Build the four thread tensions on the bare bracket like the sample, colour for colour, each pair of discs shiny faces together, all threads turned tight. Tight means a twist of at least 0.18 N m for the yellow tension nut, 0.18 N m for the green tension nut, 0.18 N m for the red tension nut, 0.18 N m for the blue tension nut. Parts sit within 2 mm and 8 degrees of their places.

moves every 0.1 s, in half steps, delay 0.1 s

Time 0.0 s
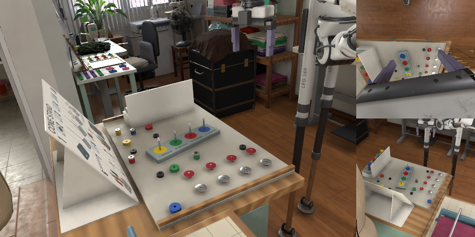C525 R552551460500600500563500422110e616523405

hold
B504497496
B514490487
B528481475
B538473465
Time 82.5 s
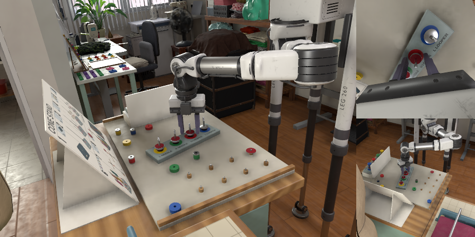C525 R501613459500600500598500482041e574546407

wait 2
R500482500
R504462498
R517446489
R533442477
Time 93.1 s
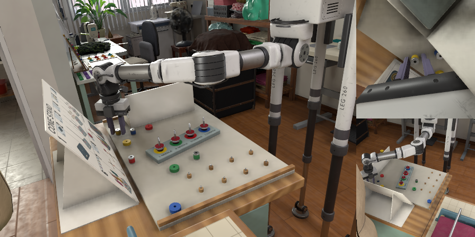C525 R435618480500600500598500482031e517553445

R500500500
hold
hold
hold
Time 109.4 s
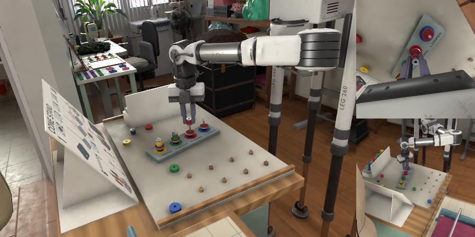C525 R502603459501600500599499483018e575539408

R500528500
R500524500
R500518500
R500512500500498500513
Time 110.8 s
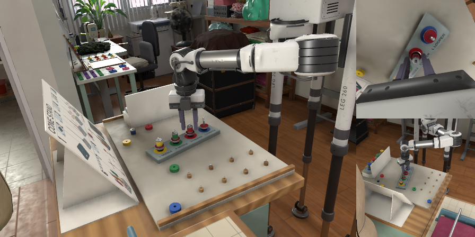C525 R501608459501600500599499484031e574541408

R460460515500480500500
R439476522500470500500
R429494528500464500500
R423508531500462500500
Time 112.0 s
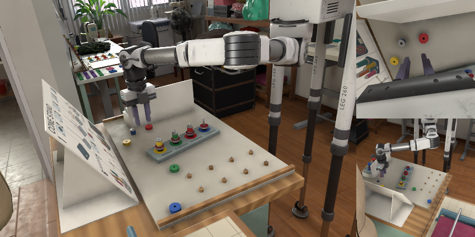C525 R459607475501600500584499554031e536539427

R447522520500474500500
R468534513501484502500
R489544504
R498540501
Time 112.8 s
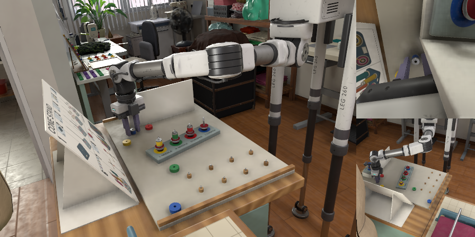C525 R449618478500600501574499568031e527546434

hold
R501498502500500500470
hold
R500500500
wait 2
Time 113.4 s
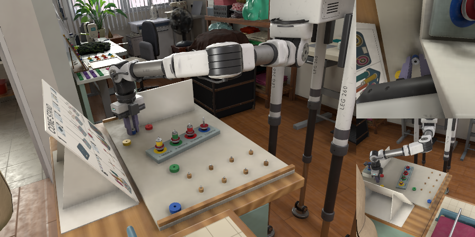C525 R449618478500600501574499567019e527546434

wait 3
R502492499
R510482497
R534472495
R560472490
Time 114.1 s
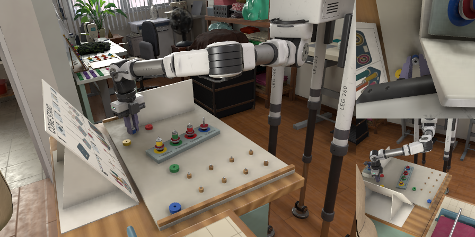C525 R450616478500600501574499567018e527545434

R583472484500498500500
R593470483
R601470484499498498500
R601470484499498498500
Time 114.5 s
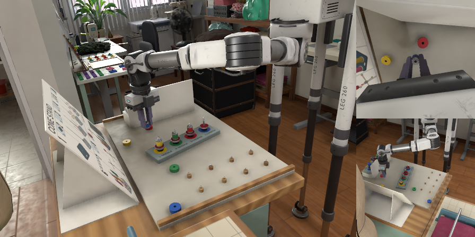C525 R466610475499600501573500568018e539539425

R601472484
R600472482501498497500e582482462
R600470482
R601470484502498499500
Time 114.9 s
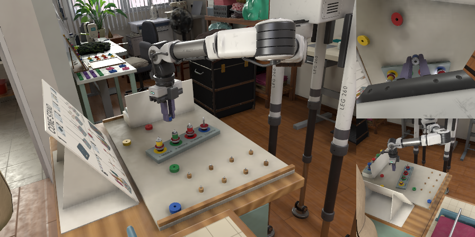C525 R487604472500600500572500569018e556533416

R596472484500498500500e587500471
R590476485e581522469
R571486488501498497500e564520479
R552498490
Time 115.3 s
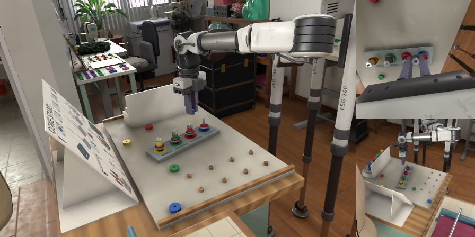C525 R507598469499600500572500570018e575533410

R527510495
R511516499
R500512500
R500506500
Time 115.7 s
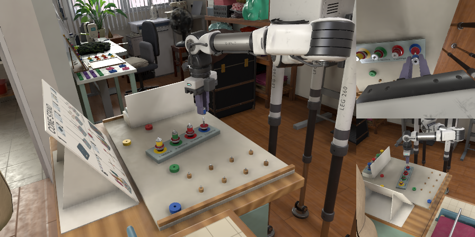C525 R514599468501600501571499570018e581534409

hold
R500500500
hold
R499502498
R499508498
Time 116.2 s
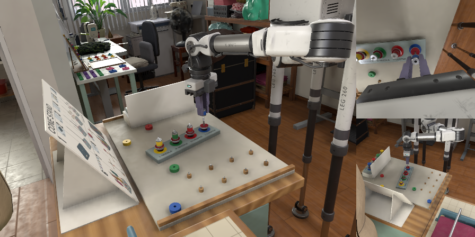C525 R514600468501600501571499570018e581535408

R500512500
R498514501
R500510500
R500504500
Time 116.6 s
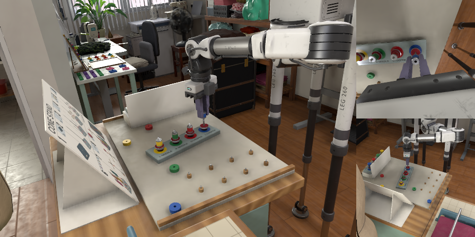C525 R514603468501600501571499570018e580536408

hold
hold
R500514500
R500526500
R500528500
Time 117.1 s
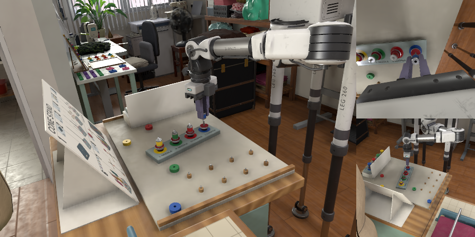C525 R514604468501600501571499570018e580536408

R500524500
R500518500
R500512500498500501512
hold
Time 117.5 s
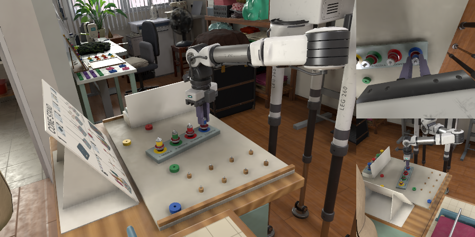C525 R514609468501600501571499570018e579539408

hold
R500500500
hold
hold
R500482500500498500500
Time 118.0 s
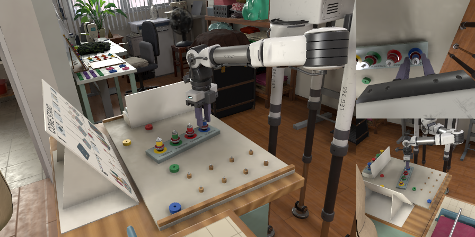C525 R514610468500600500571500570030e579538408

R495464498500494500500
R473456497502480499500
R450458496502464499510
R428474494500446500500
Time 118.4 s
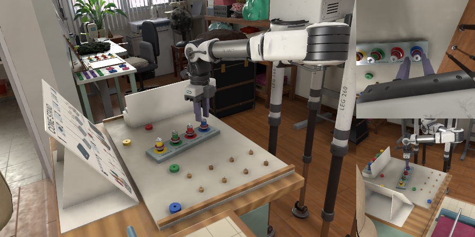C525 R512604468500600500566499575030e578536409

R417494493500436500500
R411506492500432500500
R411510492500432500500
R411512492501432502500
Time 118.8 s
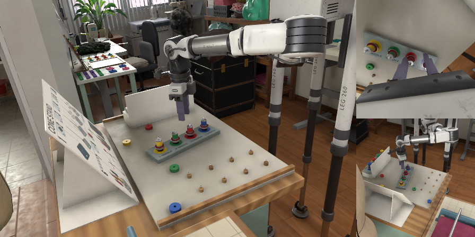C525 R495601466501600501528499596040e567532413

R411512492499432503500
R411512492498432501500
R411512492500432500500
R411514492500430500500
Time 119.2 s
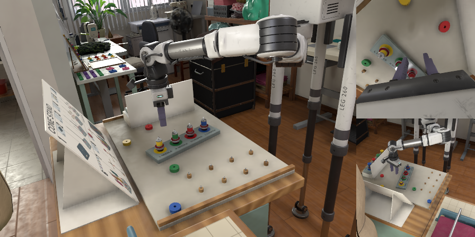C525 R477603464500600500479500598040e553531419

R411514492498430501500
R411512492499432503500
R416512491501436502500
R428518494500446500500
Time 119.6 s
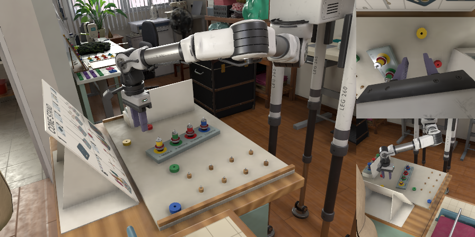C525 R458606462500600500434500575040e539534427

R444522494500458500500
R469526497498476501500
R490526499
R500516500
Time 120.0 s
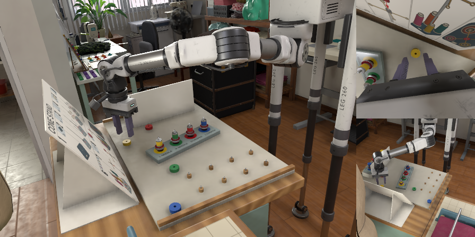C525 R446610460500600500414500551040e530538433

hold
R500500500501500502500
hold
hold
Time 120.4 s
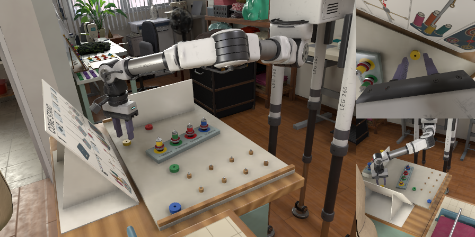C525 R446612460500600500414500551040e530539433

R502508499
R502518499
R501526497
R499528498
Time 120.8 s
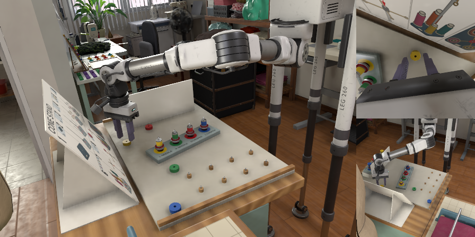C525 R446614460499600500414499551040e531539432

R500524500
R500516500
hold
R500502500
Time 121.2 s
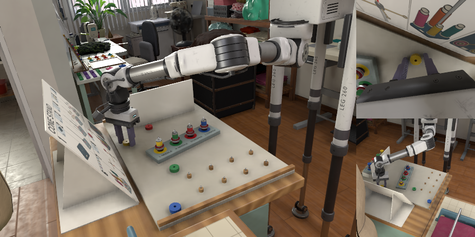C525 R446619460499600500414499551040e530542432

hold
hold
R500500500500500500460
hold
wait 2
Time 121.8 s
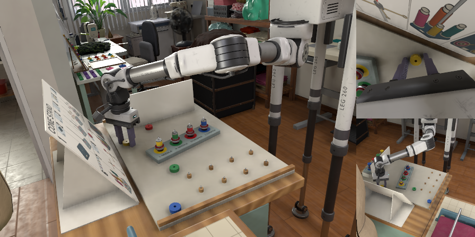C525 R446619460499600500414499551038e530542432

hold
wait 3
R504488498500496500500
R510474492500490500500
R526464481500470500500
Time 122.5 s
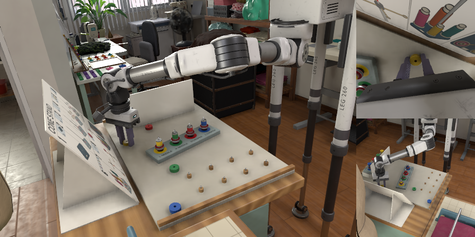C525 R446618460499600500413499550028e530541432

R545462471500450500500
R559460461500438500500e556460465
R562462459501434497500e562466464
R563462457501432497500e563482461
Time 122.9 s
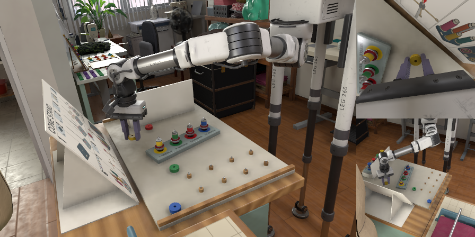C525 R457609453499600500401499515028e542532425

R563462457502432499500e566498457
R563462457502432499500e567498461
R559464461501436497500e563486473
R547474470499448498500e550492479
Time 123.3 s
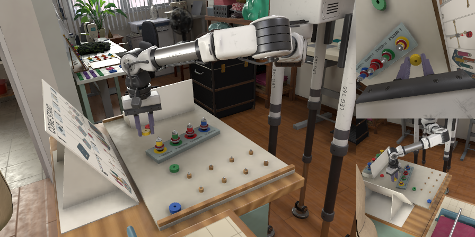C525 R470601445499600500406499466028e557530417

R535490476499460498500e537508480
R519506485500478500500e519516485
R506516494500492500500
R502514499
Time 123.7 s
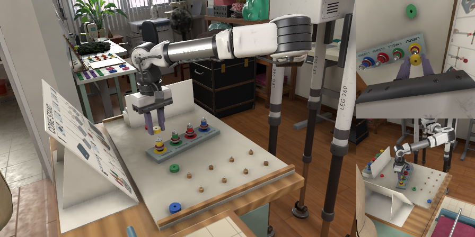C525 R476600441499600500417499444028e562532414

hold
hold
hold
R498504501
R501508502
